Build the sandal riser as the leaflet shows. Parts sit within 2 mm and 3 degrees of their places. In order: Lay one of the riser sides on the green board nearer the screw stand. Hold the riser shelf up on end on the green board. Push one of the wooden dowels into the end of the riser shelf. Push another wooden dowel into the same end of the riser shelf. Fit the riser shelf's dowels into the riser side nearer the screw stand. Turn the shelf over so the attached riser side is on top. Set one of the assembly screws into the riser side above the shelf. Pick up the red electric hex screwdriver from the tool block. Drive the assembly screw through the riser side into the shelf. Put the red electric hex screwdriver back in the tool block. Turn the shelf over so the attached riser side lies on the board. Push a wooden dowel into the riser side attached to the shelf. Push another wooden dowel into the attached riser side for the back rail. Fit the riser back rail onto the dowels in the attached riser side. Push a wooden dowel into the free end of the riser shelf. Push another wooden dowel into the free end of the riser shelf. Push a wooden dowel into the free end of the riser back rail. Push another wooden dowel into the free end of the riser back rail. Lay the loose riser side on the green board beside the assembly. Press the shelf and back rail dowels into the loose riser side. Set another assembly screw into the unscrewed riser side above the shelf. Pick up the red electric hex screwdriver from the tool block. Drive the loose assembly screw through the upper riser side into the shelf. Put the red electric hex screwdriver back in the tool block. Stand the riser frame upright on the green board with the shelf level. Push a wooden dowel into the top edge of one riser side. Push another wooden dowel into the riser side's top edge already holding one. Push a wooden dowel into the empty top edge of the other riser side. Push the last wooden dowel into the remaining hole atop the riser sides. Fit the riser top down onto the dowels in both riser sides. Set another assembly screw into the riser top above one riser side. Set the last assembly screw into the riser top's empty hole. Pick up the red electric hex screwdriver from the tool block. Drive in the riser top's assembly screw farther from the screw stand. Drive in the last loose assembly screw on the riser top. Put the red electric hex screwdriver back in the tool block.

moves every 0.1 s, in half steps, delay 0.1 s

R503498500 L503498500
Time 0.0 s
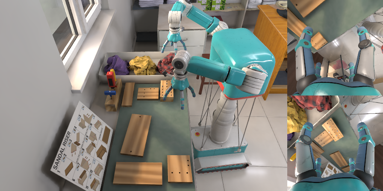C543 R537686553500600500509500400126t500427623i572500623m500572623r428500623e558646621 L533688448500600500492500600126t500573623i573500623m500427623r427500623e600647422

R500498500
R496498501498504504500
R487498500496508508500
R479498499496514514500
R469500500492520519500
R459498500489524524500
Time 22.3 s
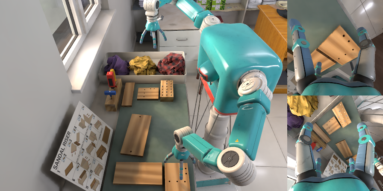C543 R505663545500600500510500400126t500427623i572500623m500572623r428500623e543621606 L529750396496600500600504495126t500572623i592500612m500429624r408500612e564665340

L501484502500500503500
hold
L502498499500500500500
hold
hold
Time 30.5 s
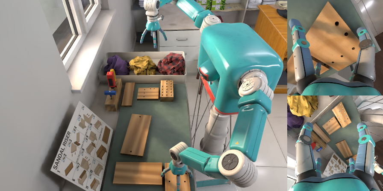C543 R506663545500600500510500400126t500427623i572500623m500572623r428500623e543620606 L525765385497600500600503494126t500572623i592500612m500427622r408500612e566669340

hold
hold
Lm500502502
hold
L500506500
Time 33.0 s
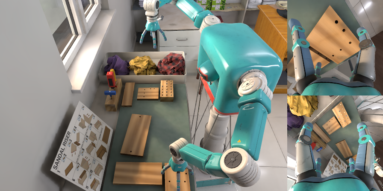C543 R505663545500600500510500400126t500427623i572500623m500572623r428500623e543621606 L525758385499600500600501494126t500572623i592500612m500429623r408500612e566665339

L503534500
L503520500
L503518500
L500516500m500501501
hold
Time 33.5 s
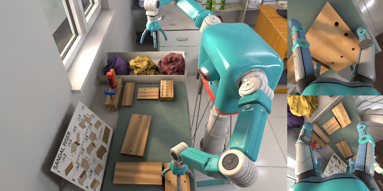C543 R506663545500600500510500400126t500427623i572500623m500572623r428500623e543620606 L525765385496600500600504494126t500572623i592500612m500427622r408500612e566669340

Lm500502502
hold
hold
L497506500m500503502
L497496500500500490500
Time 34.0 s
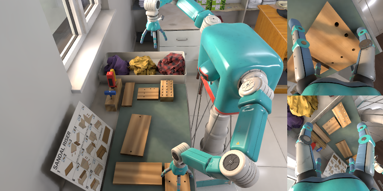C543 R506663545500600500510500400126t500427623i572500623m500572623r428500623e543621606 L525765385494600500600506495126t500572623i592500612m500427623r408500612e566669340

L500480500499500493500
R499498498 L500464500
L503448500499500498500m500500499
L503440500501500502500m500499499
L503442500501500502500
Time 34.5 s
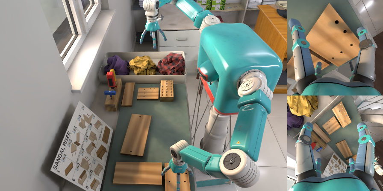C543 R505663545500600500510500400126t500427623i572500623m500572623r428500623e542621606 L525759385496600500600504494126t500572623i592500612m500430624r408500612e567665338

L501450502500500503500
L501464502
L502476499
L500488500
hold
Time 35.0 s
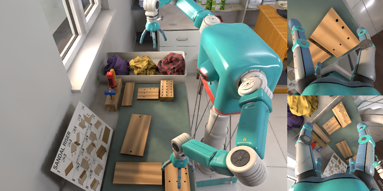C543 R505663545500600500510500400126t500427623i572500623m500572623r428500623e542621606 L526748385495600500600505495126t500572623i592500612m500429624r408500612e569658336

hold
L503508500
L503522500500500497500
L504540499
L504554499501500494500
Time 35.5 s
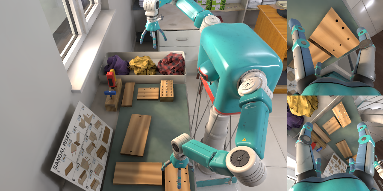C543 R505663545500600500510500400126t500427623i572500623m500572623r428500623e542621606 L526750385496600500600504495126t500572623i592500612m500429624r408500612e569660337

L504554499
L504546502500500497500
L506536501
L504528499
L504520499
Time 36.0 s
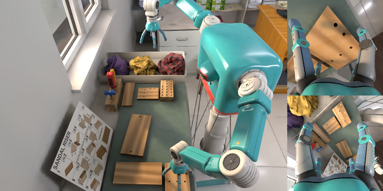C543 R505663545500600500510500400126t500427623i572500623m500572623r428500623e543621606 L526763385499600501600501495126t500572623i592500612m500429624r408500612e566668339

L506514501
L506508501
L506504501
L504500499499500498500
L503500500
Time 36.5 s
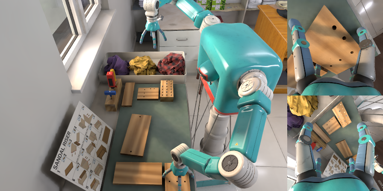C543 R505663545500600500510500400126t500427623i572500623m500572623r428500623e543621606 L527767385498600501600502495126t500572623i592500612m500426623r408500612e566670340

Lm500503501
Lm500503501
Lm500503501
hold
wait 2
Lt500496500m500505500
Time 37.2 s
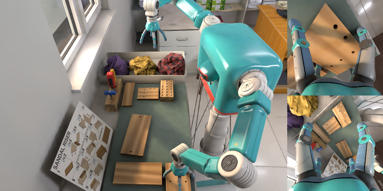C543 R505663545500600500510500400126t500427623i572500623m500572623r428500623e542621606 L527767385499600500600501495126t500572623i592500612m500429623r408500612e566671340

Lt500490500m500509500
Lt500490503i503500497m500515504r497500497
Lt500477504i501500499m500536504r499500499
Lt500463502i498500501m500557496r502500501
Lt500458499i497500503m500561491r504500503
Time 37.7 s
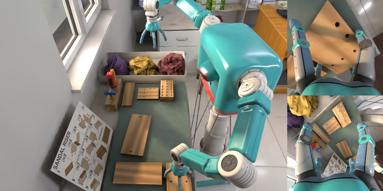C543 R505663545500600500510500400126t500427623i572500623m500572623r428500623e542621606 L527767385499600500600501495114t500564625i591500613m500437625r409500613e566671340

Lt500456496i496500503m500561488r504500503
Li497500502r502500502
Lm500561487r501500501
Li497500502
Lt500458496i497500502
L502498499
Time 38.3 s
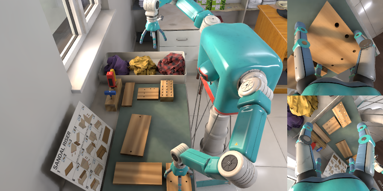C543 R505663545500600500510500400126t500427623i572500623m500572623r428500623e542621606 L527767385499600500600501495113t500562625i585500617m500436625r415500617e566671340

L502490499
L501482502
L499466506501498502500
L500452510501494502500
L502440522501482502500e496470495
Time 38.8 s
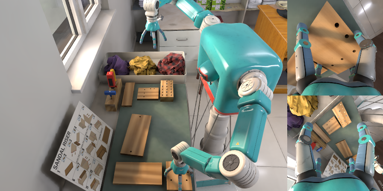C543 R505663545500600500510500400126t500427623i572500623m500572623r428500623e542621606 L527763385499600500600501496113t500562625i583500619m500436625r415500617e567669339

L504438540502470499500
L507440562502458499500
L506444580503448500500
L507450590503444500500
L506456596503444500500
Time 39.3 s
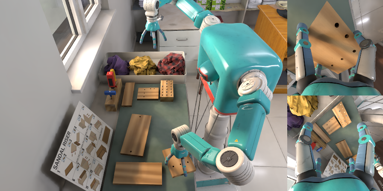C543 R505663545500600500510500400126t500427623i572500623m500572623r428500623e542621606 L529748400499600502595501531113t500562625i583500619m500436625r415500617e563665340

L504464600504442499500
L502470604503442497500
L502478607502442499500
L502486610502444499500
L502496612502444499500
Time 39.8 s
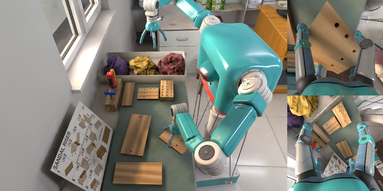C543 R505663545500600500510500400126t500427623i572500623m500572623r428500623e542621606 L530740427499600503567499575113t500562625i583500619m500436625r415500617e549676354

L502502612502444499500
L502510612500442497500
L500518611499442498500
L499528607499444498500
L500536601499444498500
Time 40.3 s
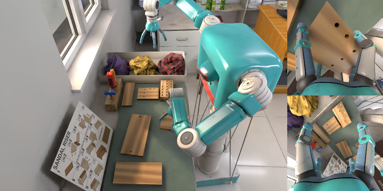C543 R505663545500600500510500400126t500427623i572500623m500572623r428500623e542621606 L529744457499600502520498598113t500562625i583500619m500436625r415500617e538691381

L501544592499444498500
L500548582497448500500
L501550564498458501500
L501546543500470500500
L502534522500484500500
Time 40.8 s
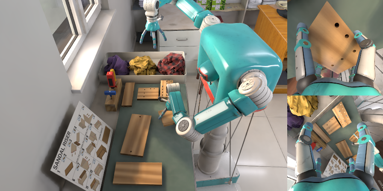C543 R505663545500600500510500400126t500427623i572500623m500572623r428500623e542621606 L529757479500600499474501597113t500562625i583500619m500436625r415500617e540701406

L502520506
L500508500
L500500500
hold
hold
hold
